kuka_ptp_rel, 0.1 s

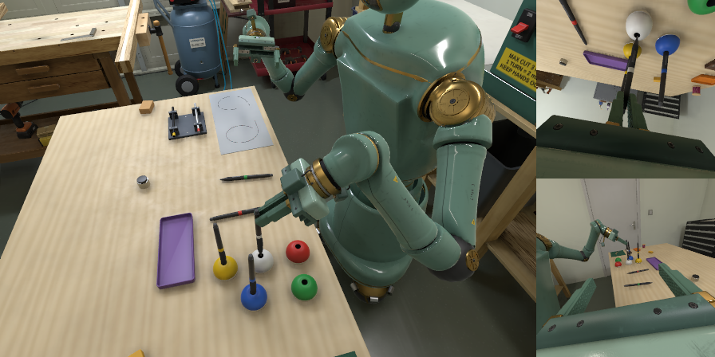R joints 28 30 32 136 -99 100 -61, 417 -227 226, 36 93 -7, 93 -35 13, 110. L joints 56 43 -13 125 82 -108 59, 606 270 168, 78 -21 -59, 25 97 -1, 9. Torso joints 168. Camera 722 622 635, -25 -66 -70, -92 39 -4

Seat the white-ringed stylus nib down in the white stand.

L: PTP_REL {A1 -0.53, A2 0.00, A3 0.14, A4 0.12, A5 -0.39, A6 0.40, A7 -0.29}
L: GRIP(0.0)
